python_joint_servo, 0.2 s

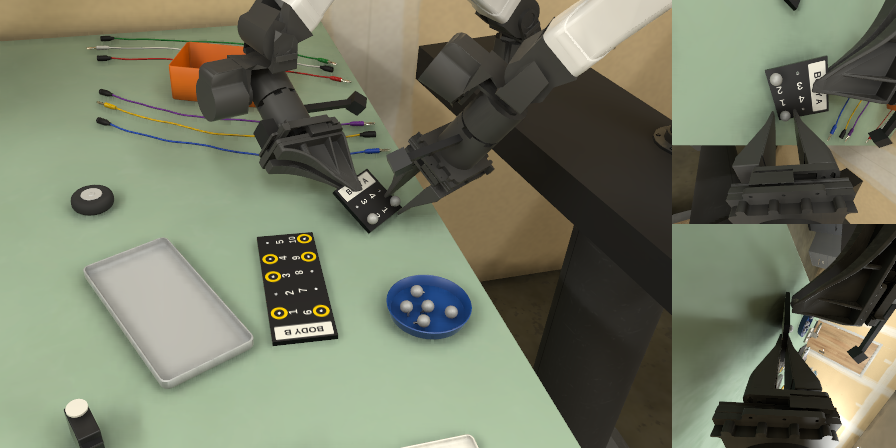R joints 12 53 74 50 29 -6, 447 -68 34, -16 86 -49, -25 45 86, 5. L joints 47 25 114 10 83 -109, 399 -31 24, 25 -44 -86, 31 -80 51, 25. Camera 776 644 563, -32 -73 -60, -93 38 3
right.servo_j([0.212, 0.932, 1.285, 0.880, 0.515, -0.109])
right.gripper.move(0.005)
left.servo_j([0.818, 0.440, 1.996, 0.181, 1.451, -1.899])
left.gripper.move(0.025)

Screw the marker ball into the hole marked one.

right.gripper.move(0.000)
left.servo_j([0.822, 0.453, 1.945, 0.227, 1.447, -1.623])
left.gripper.move(0.026)
